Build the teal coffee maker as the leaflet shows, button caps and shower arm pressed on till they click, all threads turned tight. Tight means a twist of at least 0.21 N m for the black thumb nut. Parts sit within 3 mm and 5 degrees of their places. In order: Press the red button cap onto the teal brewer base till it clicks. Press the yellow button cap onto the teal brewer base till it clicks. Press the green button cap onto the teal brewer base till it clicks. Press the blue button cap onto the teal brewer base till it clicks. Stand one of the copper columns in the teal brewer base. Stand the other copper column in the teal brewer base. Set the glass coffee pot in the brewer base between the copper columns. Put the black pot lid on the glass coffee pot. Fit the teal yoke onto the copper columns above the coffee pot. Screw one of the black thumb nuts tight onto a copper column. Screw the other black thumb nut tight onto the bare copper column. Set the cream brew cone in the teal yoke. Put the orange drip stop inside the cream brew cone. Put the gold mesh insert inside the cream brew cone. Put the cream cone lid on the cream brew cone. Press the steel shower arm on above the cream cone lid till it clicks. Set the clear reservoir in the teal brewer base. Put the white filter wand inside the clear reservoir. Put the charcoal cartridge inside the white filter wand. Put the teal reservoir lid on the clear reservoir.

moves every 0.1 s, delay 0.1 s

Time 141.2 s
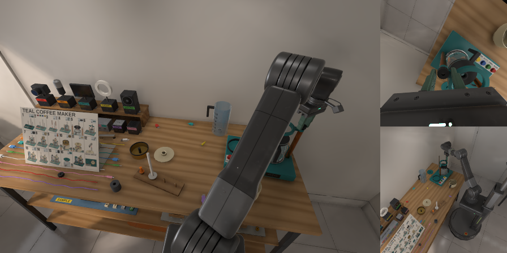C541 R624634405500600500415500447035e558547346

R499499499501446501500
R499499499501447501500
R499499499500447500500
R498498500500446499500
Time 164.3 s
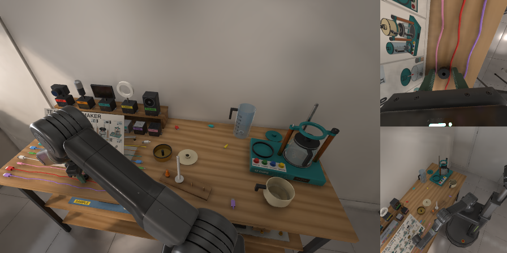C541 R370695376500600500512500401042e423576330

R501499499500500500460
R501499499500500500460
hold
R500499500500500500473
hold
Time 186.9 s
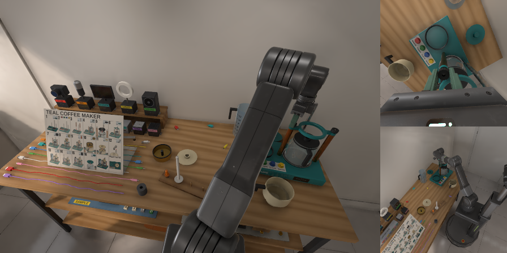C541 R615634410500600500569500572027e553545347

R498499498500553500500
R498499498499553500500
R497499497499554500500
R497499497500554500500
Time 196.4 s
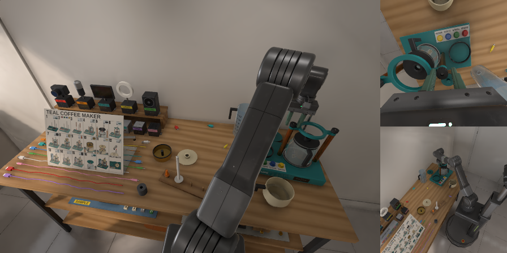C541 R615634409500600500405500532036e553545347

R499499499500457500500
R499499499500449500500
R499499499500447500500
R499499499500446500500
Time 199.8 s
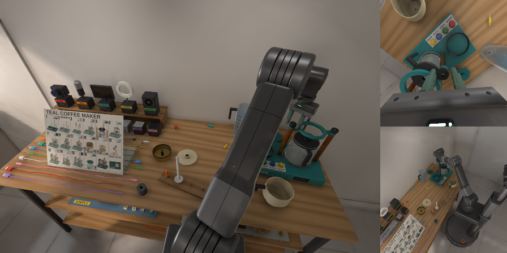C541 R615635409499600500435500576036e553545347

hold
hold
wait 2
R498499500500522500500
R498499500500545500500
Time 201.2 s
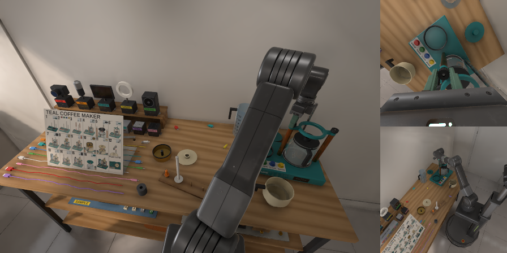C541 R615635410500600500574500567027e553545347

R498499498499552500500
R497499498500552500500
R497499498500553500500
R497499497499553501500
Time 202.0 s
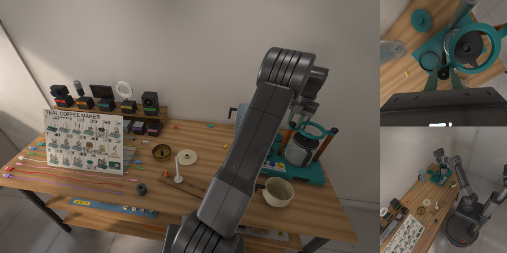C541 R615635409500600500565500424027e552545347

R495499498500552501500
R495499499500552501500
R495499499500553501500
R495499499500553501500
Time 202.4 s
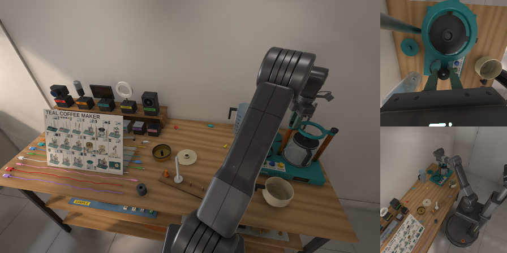C541 R615635409500600500490500401027e552545347

R495499500500552501500
R495499500500552501500
R496499500500552501500
R496499501500552500500
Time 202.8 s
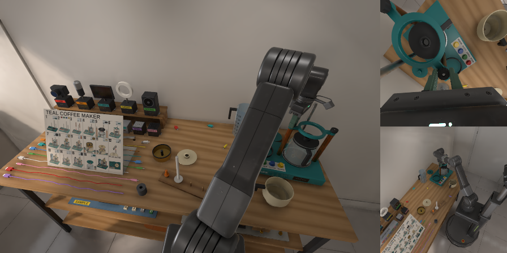C541 R615635409500600499415500447027e553545348

R496499501500553500500
R496499500501550500500
R497499498501531500500
R496499497500511501500
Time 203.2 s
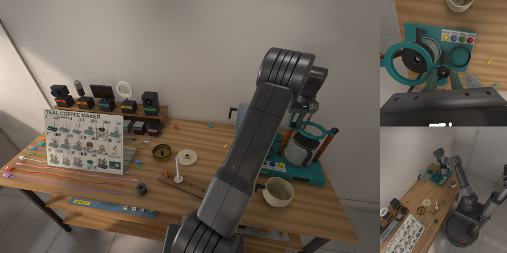C541 R615635410500600500401500511027e552545347

hold
hold
R499499499500500500500
hold
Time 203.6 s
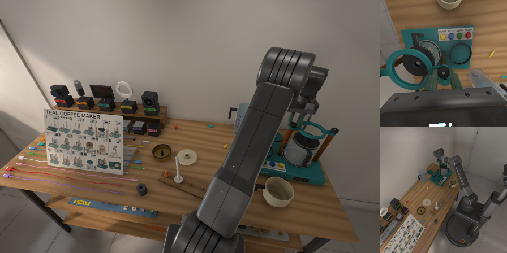C541 R615635410500600500402500520026e553545347

hold
hold
R498499499500500500512
hold
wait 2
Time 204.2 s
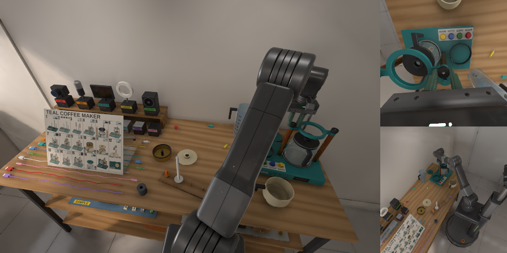C541 R615635410500600500402500520026e553545348

hold
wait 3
R498489498500501500500
R496481496500500501497
R491481490500494500500
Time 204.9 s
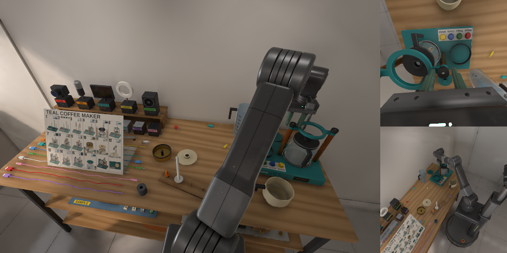C541 R615633409500600500402500521038e553545347

R486487484500488500500
R483493481500484500500
R482499479500483500500
R482505479500482500500
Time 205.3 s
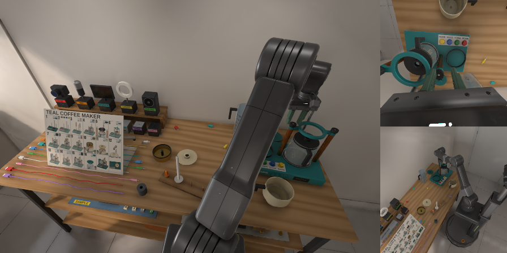C541 R610628404500600500400500505035e549538342

R481510479499482500500
R481514479499482500500
R481515479500482500500
R481516478500483500500
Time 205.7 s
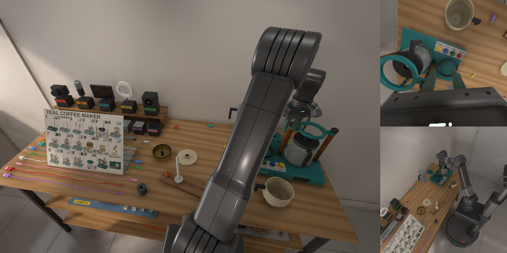C541 R603632395500600500403500477035e544532336

R481517478500483500500
R482518479500482500500
R482518479500482500500
R481517479500482500500
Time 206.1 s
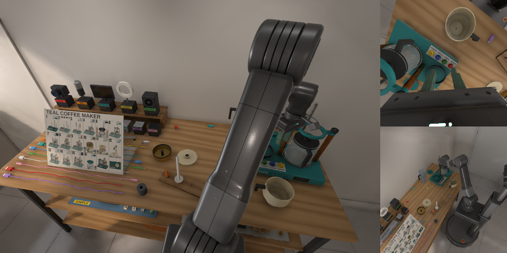C541 R595640385500600500413500452035e541528332

R481517479500482500500
R482518478500483501500
R482518478500483501500
R482517479500482500500
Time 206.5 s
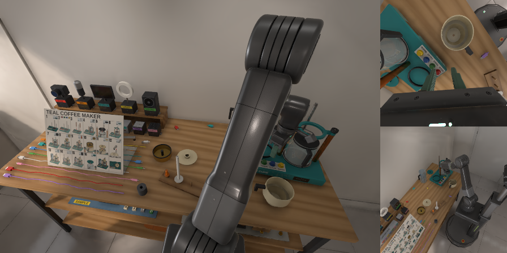C541 R588648376499600500429499429035e539526330

R481517479500482500500
R481518479500482500500
R482518479500483500500
R482517479500483500500
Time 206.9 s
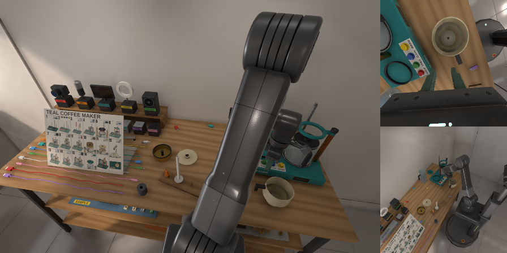C541 R580657367499600500451500413035e537525329

R483516480500483500500
R486513484500487500500
R490509489500491500500
R495504494500495500500
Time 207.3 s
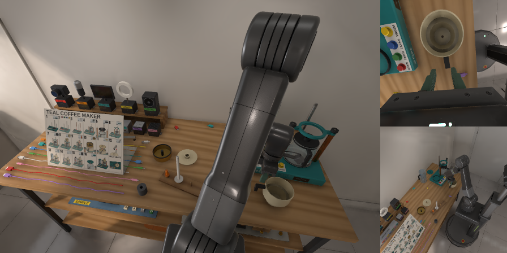C541 R573664359500600500474500404035e537525329

hold
hold
hold
R499500499
R499502499
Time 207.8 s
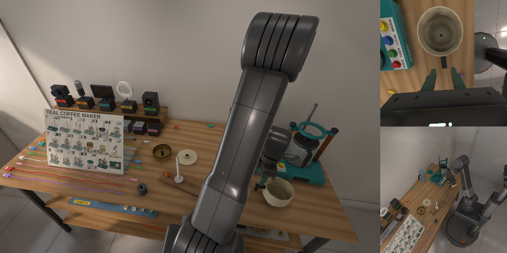C541 R572665357500600500478500402035e537526329

R499510498500498500500
R500520497501497500500
R500527498501498500500
R500529499
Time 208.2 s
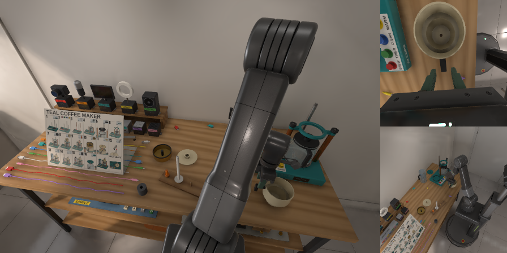C541 R572672357499600500481500402035e539528333

R499526500
R499521500
R499512499
hold
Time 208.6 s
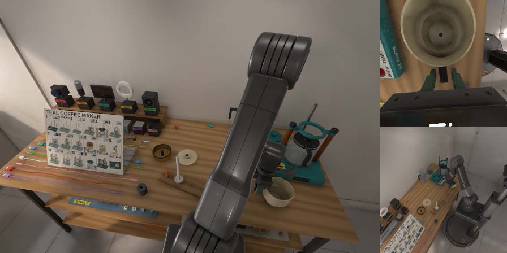C541 R572682357499600500481500402035e544536342

R499499499
R499499499500500499465
hold
R499499500500500500500
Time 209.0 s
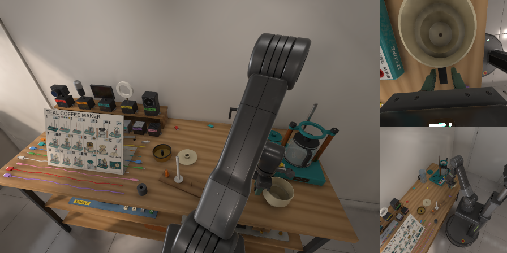C541 R572683356500600500481500402032e545537343

hold
hold
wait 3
R500496499
R501490499500499500500
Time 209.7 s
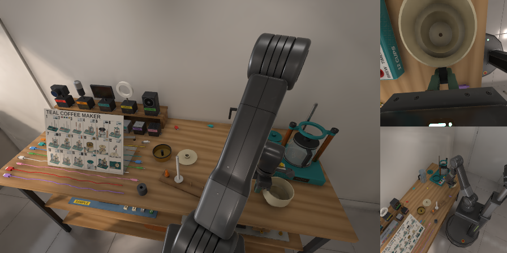C541 R572682357500600500481500402016e545536342

R506477502500495500500
R512465504500490500500
R518457506500486499500
R521454508500484499500
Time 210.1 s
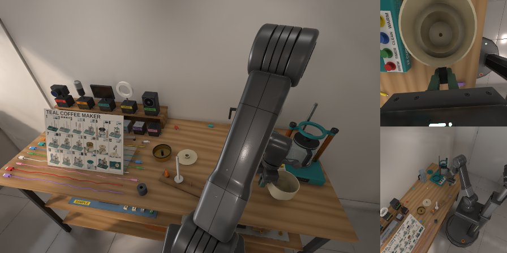C541 R576671358499600500492500400016e542531336

R523453509500483500500
R523454509500483500500
R523454509500483499500
R523453509500482499500
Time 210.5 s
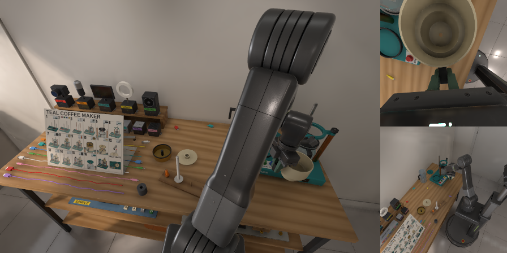C541 R586651363499600500518501402016e538524324

R523453509500482500500
R523455509500483500500
R523459509500483499500
R523463509500482499500
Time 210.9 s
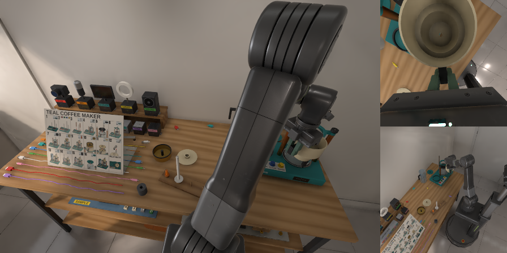C541 R597630367499600500544501410016e537521318

R523470509500482499500
R524478509500483500500
R524487510500482500500
R523493510501482499500
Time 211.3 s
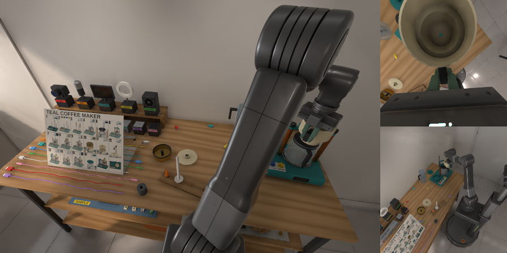C541 R608619372499600500567500426016e540522319

R523496509501483499500
R523498509500482499500
R523499509500482499500
R522499509501482500500
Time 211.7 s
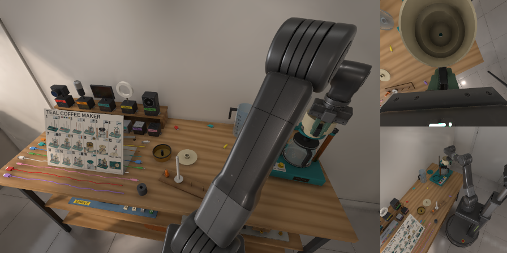C541 R618618376499600500585500447016e547527324

R522498509501483500500
R521498508500484499500
R517498506500487499500
R511498504501491499500
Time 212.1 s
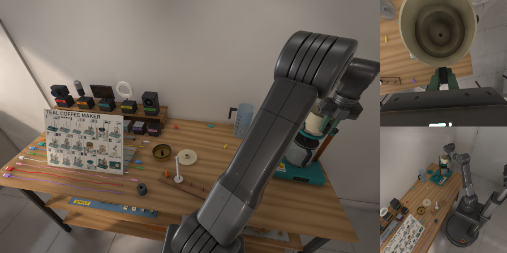C541 R628617380499600500596500471016e554533329

R505499502501495499500
hold
hold
hold
R500514504
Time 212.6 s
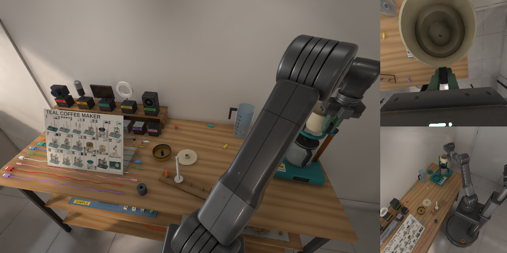C541 R631618382500600500597500477016e556535331

R500528508500500501500
R500528506
R499518501
R498513499
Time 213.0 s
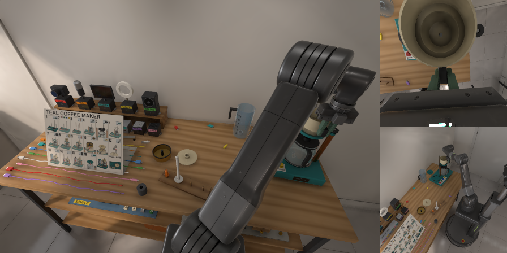C541 R631627384499600500597501477016e559539334

R498511499
R499506499
R499501499
hold
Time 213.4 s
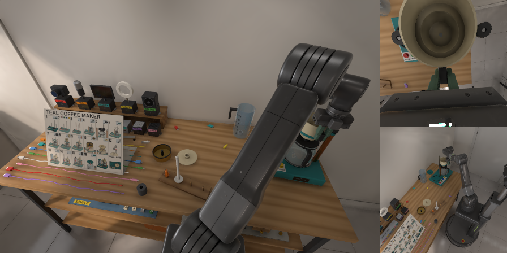C541 R631632384499600500597501477016e560539335

hold
R499500499500500500510
hold
hold
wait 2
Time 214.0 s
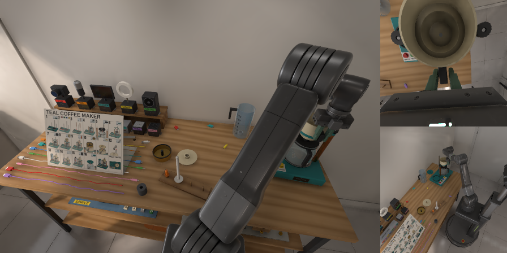C541 R631632384499600500597501477026e560540335

hold
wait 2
R499478499
R496460499
R478466499500497499500
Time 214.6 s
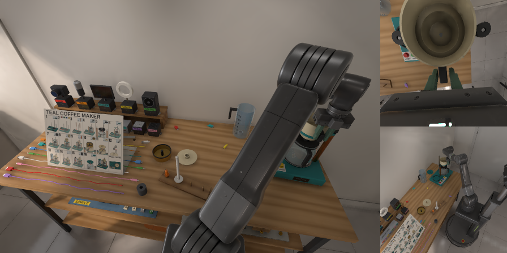C541 R631629384499600500597501477026e559539334

R460484499500494500500
R449496499500492500500
R447503499500492500500
R446507499500492500500
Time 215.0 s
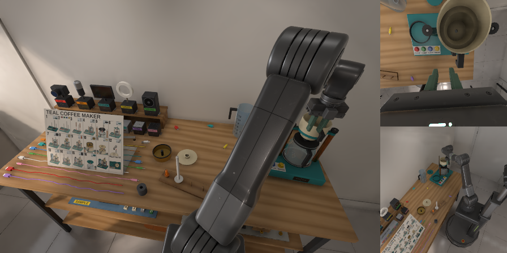C541 R617620384500600500599500484026e548530329

R446508499500491500500
R446508498500491500500
R445508498500492501500
R445508498500492501500
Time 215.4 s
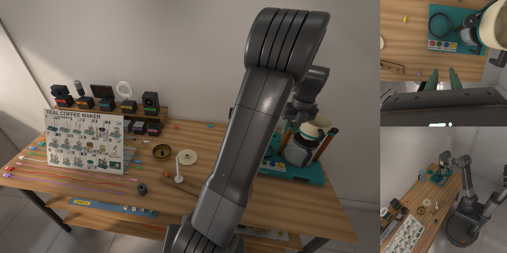C541 R593624383500600500600500498026e535523324

R446508499500492500500
R446508499500492500500
R446508498500492501500
R447508498500492501500
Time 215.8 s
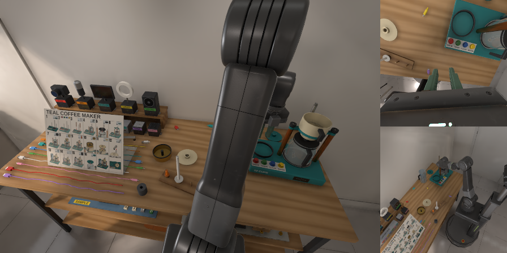C541 R569628383500600500599500510026e524518319

R447508499500491500500
R446508499500491500500
R446508498500492501500
R447508498501492501500
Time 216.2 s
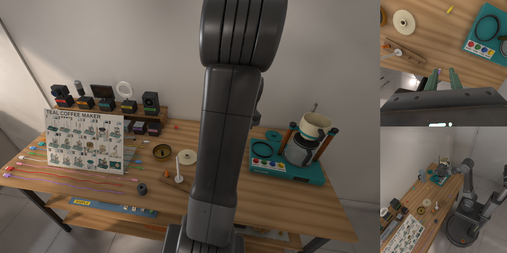C541 R546632382500600499597500523026e515516315

R447508499500492501500
R447508499500492501500
R447509499500492500500
R446509499500491500500
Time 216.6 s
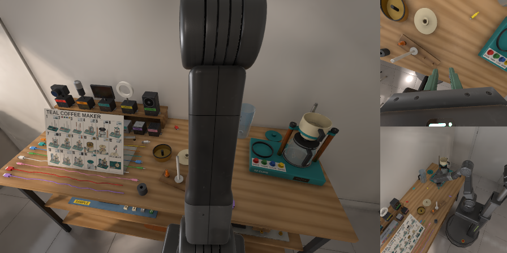C541 R522636381500600500594500535026e508515313

R446508500500491501500
R447508499500492501500
R448510499500492501500
R449514499500492501500
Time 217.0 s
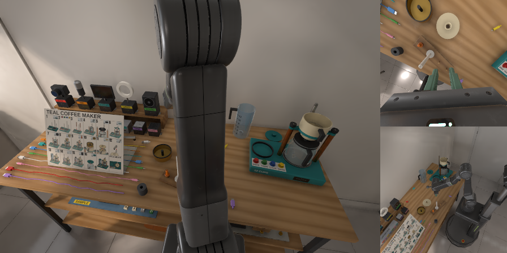C541 R498640380501600499588500547026e500516314

R451520500500493501500
R459530500500494501500
R468540500500495501500
R478547500500496501500
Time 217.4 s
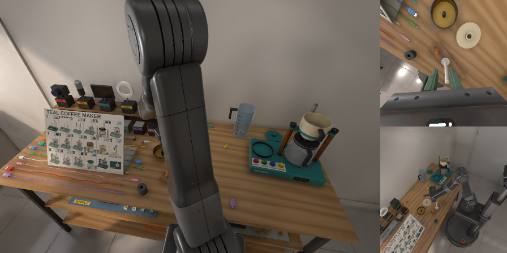C541 R476651380500600499582500557026e486522325

R487548500
R494540499
R498529499501499500500
R500515499
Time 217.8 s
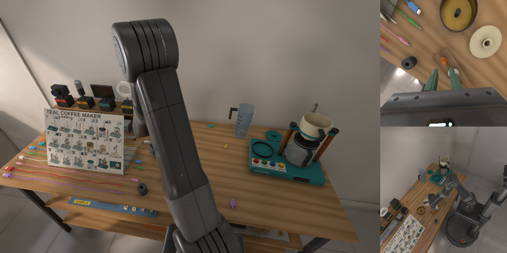C541 R470669379500600499580501560026e478530335

hold
hold
hold
hold
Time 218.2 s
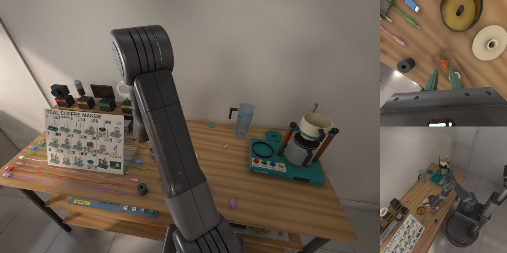C541 R470673379500600500580500560026e476532338

hold
R502500500
hold
hold
R501499499
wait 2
R502515499
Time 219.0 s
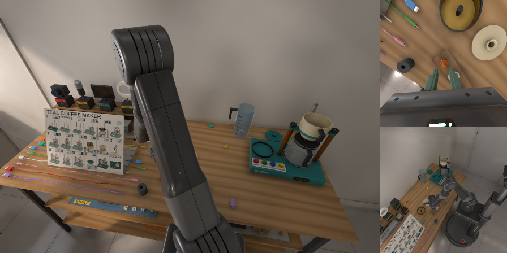C541 R470673380500600500580500560026e476532338

R503530498
R502531498
R501524499
R501513499
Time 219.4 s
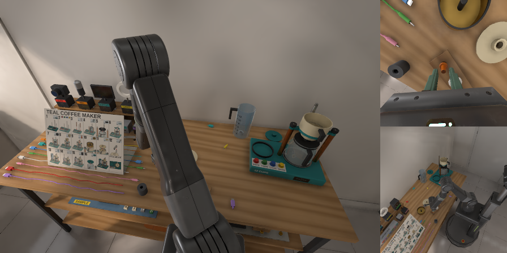C541 R471683379500600500580500560026e473538344

hold
hold
R501499499500501500474
hold
